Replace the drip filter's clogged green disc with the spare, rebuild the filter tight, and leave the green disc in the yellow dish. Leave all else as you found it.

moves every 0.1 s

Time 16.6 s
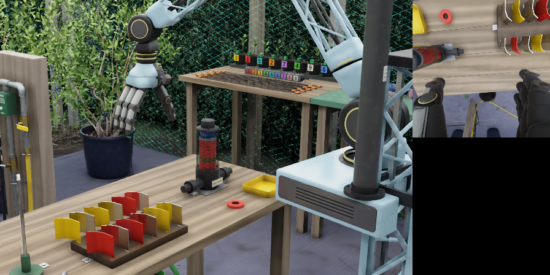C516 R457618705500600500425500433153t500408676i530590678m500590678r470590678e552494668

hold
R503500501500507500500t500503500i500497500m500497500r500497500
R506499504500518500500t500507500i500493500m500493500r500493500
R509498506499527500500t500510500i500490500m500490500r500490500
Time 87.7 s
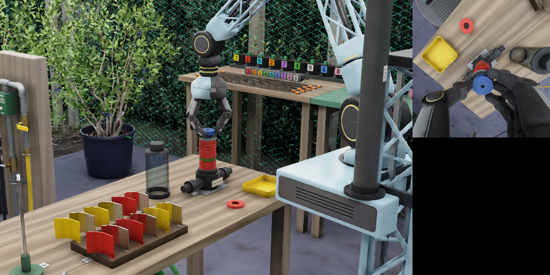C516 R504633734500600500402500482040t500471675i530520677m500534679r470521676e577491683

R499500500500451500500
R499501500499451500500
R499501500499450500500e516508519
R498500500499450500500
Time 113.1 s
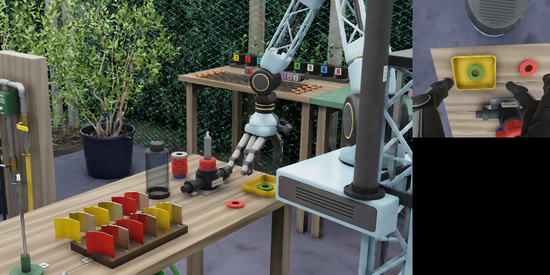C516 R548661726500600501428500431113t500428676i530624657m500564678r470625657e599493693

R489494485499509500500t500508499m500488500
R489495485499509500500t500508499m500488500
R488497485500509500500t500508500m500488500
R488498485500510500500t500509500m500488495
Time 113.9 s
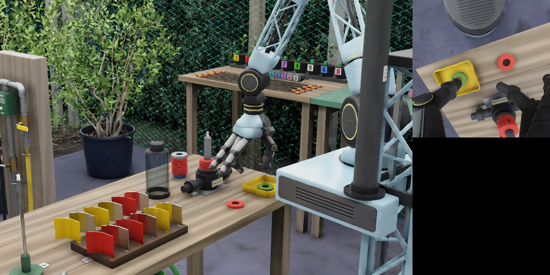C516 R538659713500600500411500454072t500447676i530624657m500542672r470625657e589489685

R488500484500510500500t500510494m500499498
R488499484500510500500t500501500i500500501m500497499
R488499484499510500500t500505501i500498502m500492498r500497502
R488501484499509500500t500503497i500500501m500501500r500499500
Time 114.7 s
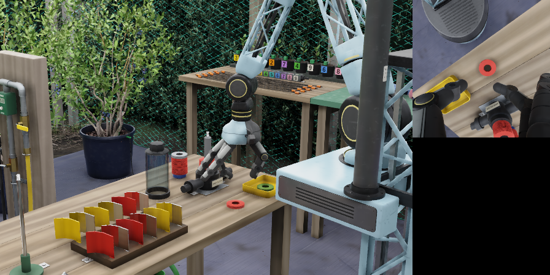C516 R528661700501600500402501479056t500458671i530622660m500537670r470623658e577489679

R491509488500507500500t500498497
R493509491500505501500i500504496
R495509494500503501500m500501500
R498508497500502500500
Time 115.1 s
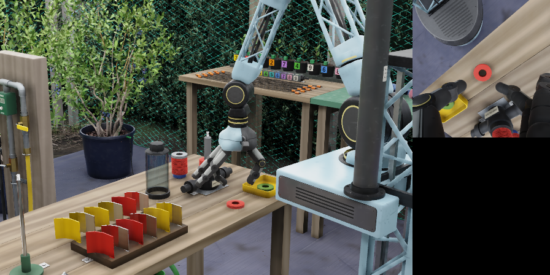C516 R525665697500600500401500486061t500457669i530622660m500541671r470625657e571491679

R498508498
R499508499500501500500
R500507499
R500504500
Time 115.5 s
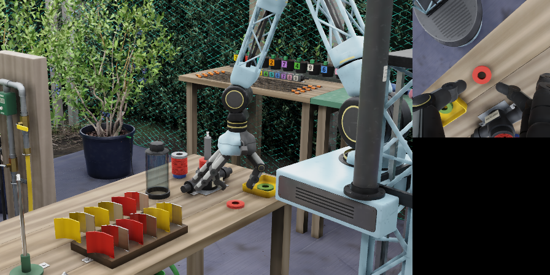C516 R525668696500600500401500487061t500457669i530622660m500541671r470625657e568492680

hold
R500500500
hold
hold
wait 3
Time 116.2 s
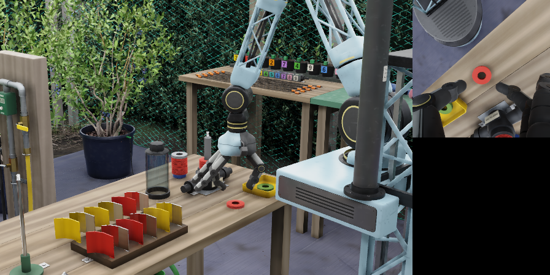C516 R525668696500600500401500487061t500457669i530622660m500541671r470625657e567493680

R499511500
R498523500
R498530500
R498528500
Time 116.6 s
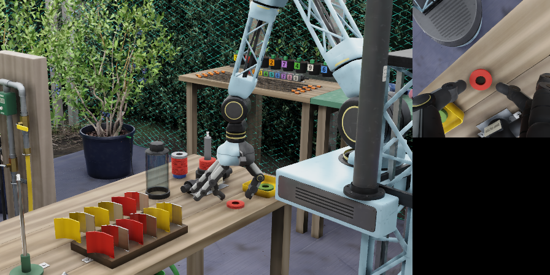C516 R524678696500600499401500487061t500457669i530622660m500541671r470625657e560498684

R500521500
R500515500
R500507500
hold
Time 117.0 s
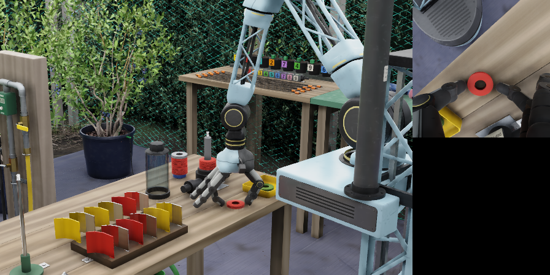C516 R524681696501600500401501487062t500457668i530622660m500541670r470625657e554501685

hold
R501504500t500504495i500503497m500497495
R501502500t500507490m500493490
R500503500t500510491m500490491
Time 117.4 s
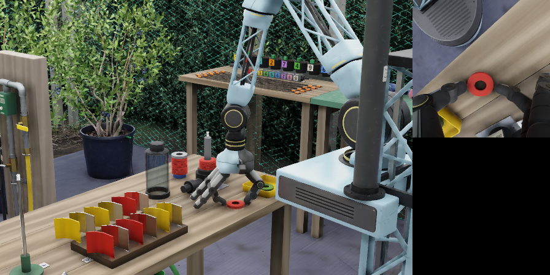C516 R524682697501600500401501487051t500461662i530621660m500536663r470625657e554502685

R500502499t500505499i500503497m500498501r500499501
Rt500502501i500499500m500496501r500496504
R500502500t500499503i500498502m500498502r500494505
Ri500498501m500496499r500494505
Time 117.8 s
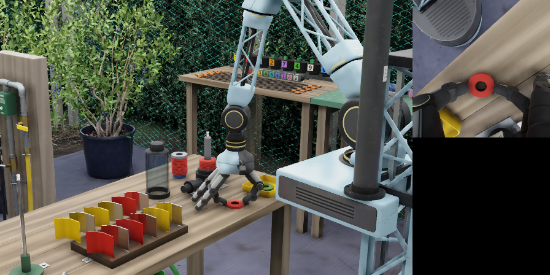C516 R524683696500600500401500487048t500463661i530617664m500534664r470620661e553502685

R500502500t500500501r500495504
Ri500501499m500497499r500495504
Rr500495504
hold
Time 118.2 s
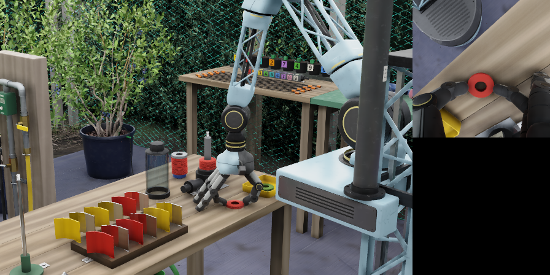C516 R524683696500600500401500487049t500462662i530614666m500534663r470615665e553502685

hold
R501500500
hold
R500499500t500503498i500503498m500496497r500500499
R500498500
R500497500r500499500
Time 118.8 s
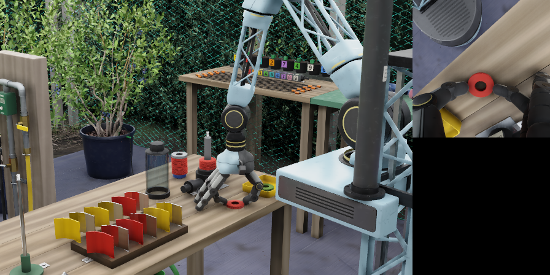C516 R524682696500600500401500487046t500463661i530615665m500533662r470613666e554502685

R500496500t500502498r500497502
R500495500t500504496m500496498
R500491500m500496497
R500482500t500504497i500499501m500494497r500497502
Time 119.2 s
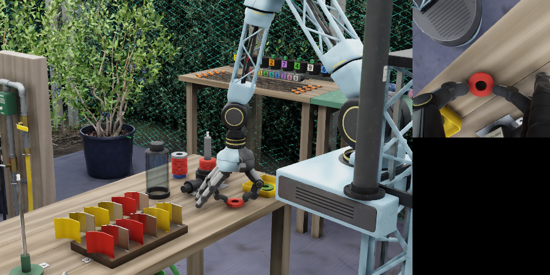C516 R524680696500600500401500487045t500465659i530616664m500532661r470610668e556500685

R500472500t500504498i500498502m500493497r500496503
R500459500t500505498i500497502m500492497r500494504
R500449500i500496503m500491496r500493504
R500444500t500506498i500496503m500490496
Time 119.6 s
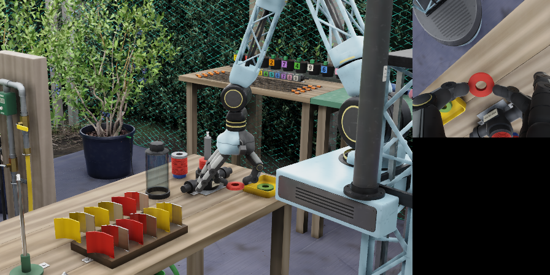C516 R524664696500600500401500487045t500464658i530613666m500532660r470605671e570490678

R500443500i500494504m500489496r500495503
R499442501499499500500i500496503r500494503
R498443503499496500500
R493450512499484500500i500498501
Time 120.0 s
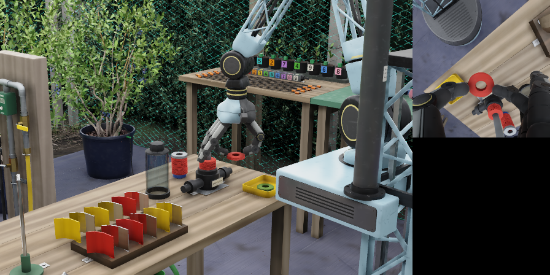C516 R524640697500600501401500485045t500464659i530609670m500532660r470598675e586480662

R487459523499471500500i500499501r500497501
R482474532499462499500
R481486535500457499500i500498501r500498501
R479494536500454500500i500499501e502514539
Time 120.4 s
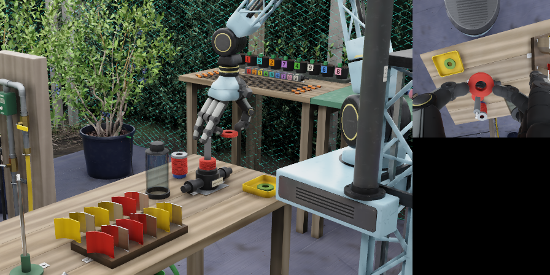C516 R518628708500600500421500439045t500464659i530607671m500532660r470595676e590480665

R480495536500454501500
R481495536500454501500i500498501
R480495536500454500500i500499500
R480498535500455500500
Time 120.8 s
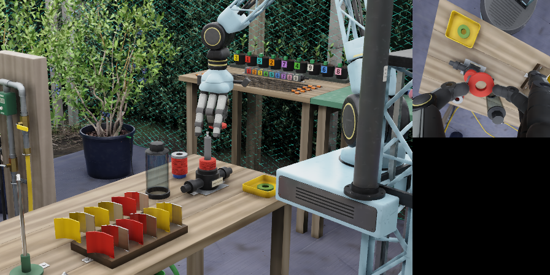C516 R509625723500600500477500403045t500464659i530605672m500532660r470595676e592487682

R481502533500458500500i500498501
R487509525501469501500i500495502
R491515514501481501500
R496512505501491501500i500496502
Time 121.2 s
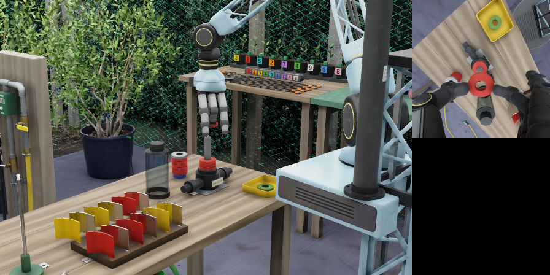C516 R504629734500600500523500403045t500464659i530601674m500532660r470595676e592496696

Ri500495502m500489495
hold
hold
hold
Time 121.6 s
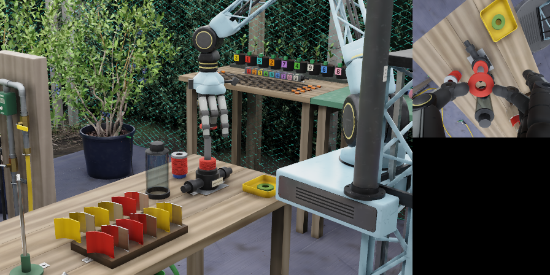C516 R503630734500600500526500403045t500464659i530596676m500532660r470595676e592496696

hold
hold
R499507500
R499513501
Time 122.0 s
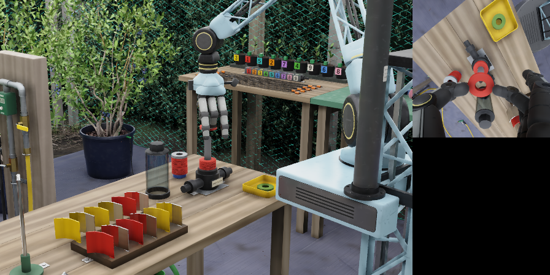C516 R503632734500600500525500403045t500464659i530596676m500532660r470595676e592497697

R499517501
R500517500
R501516500
R500516500
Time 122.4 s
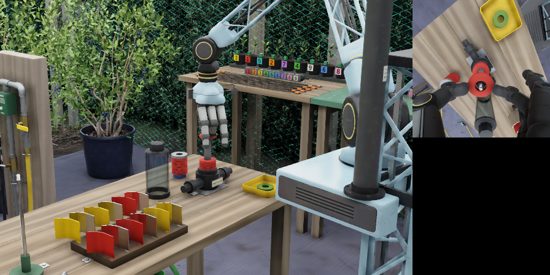C516 R503639734500600500525500403045t500464659i530596676m500532660r470595676e589499700

R500518500
R500521500
R500522500
R500522500
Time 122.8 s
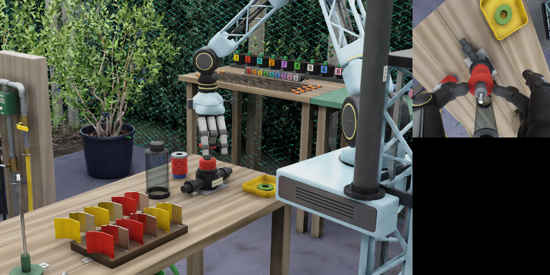C516 R503647734500600500525500403045t500464659i530596676m500532660r470595676e586503704

R500522500
R500521500
R501518500
R501512500
